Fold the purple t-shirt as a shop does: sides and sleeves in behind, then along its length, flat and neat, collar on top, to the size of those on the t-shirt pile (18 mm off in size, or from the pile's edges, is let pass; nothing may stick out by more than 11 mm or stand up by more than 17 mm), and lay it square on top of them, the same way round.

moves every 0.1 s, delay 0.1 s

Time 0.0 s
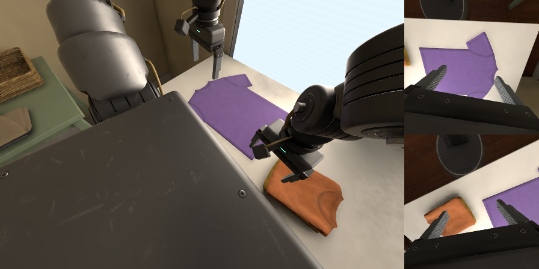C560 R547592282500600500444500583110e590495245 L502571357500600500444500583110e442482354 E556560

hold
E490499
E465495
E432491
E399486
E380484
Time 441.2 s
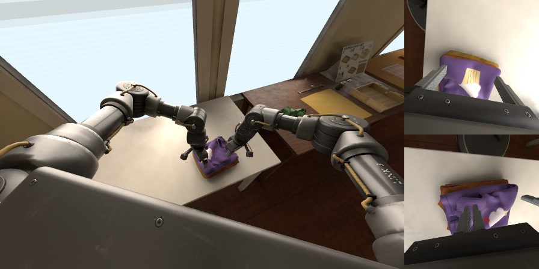C554 R536669336475597492423476441007e596577306 L497670331504600502451500587109e440577342 E514554

L502512501
L503514501499501502500
L503515502499500502500
L503516502
L503515502500500501500
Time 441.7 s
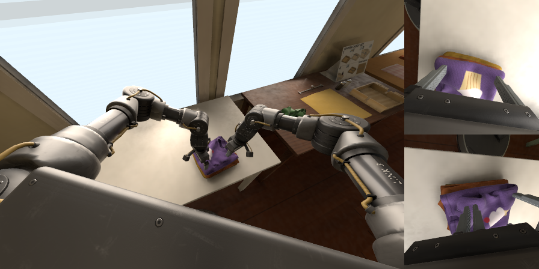C554 R536669336475597492423476441007e596577306 L498677332501600501452500587109e444581341 E514554

L503514501500500501500
L503512501
L502507501
L501503501500500500500
hold
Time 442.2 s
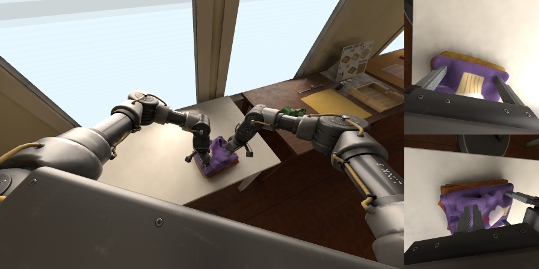C554 R536669336475597492423476441007e596577306 L499681333500600501452499588109e446584340 E514554

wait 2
L500501500
L500502500
L500503500
hold
L500502500
L500502500
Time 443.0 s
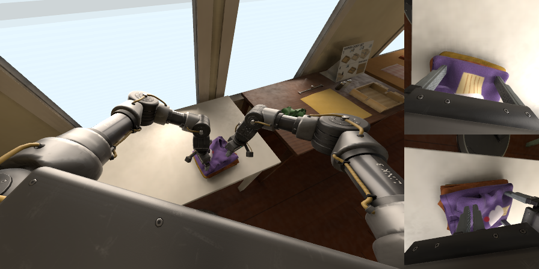C554 R536669336475597492423476441007e596577306 L500682333500600500452500588109e446584340 E514554

L500502500
L500502500
L500502500
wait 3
R499502499500500499497
R497504499501500497500
R496506499502501495500 L500502500
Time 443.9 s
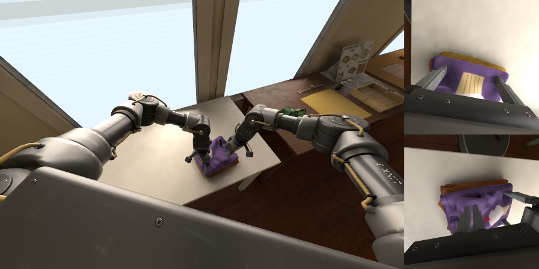C554 R536669336476597492423476441007e595577306 L499682333500600501452500588109e446585340 E514554

R496506499502501494504
R497507500502501494500
R498508500503501494500 L500502500
R499510500503502493497
R500510500503502493500
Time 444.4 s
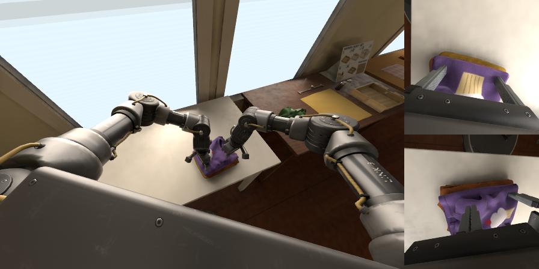C554 R535673336485599497420486442001e590578307 L500682333500600501452500588109e446585340 E514554

R502511501502502494500
R505511502501501495500 L500503500
R507512502501501495500
R508512503501501496500e493502501
R507513503501501497500 L500503500499499500500
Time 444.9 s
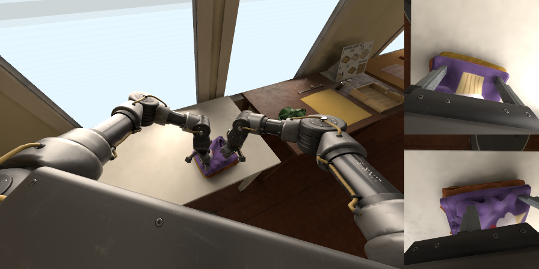C554 R537678337494600499418495443000e585580308 L500683333500600501452500588109e446585340 E514554

R507512503
R504509502
R503504501 L500503500500500500500
hold
hold
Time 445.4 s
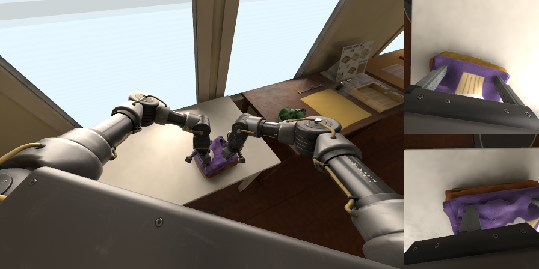C554 R539682337496600500417497444000e585582308 L500683333500600500451500587109e446585340 E514554

hold
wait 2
R501501501
R502502502499500500500
R504502502
R506501502
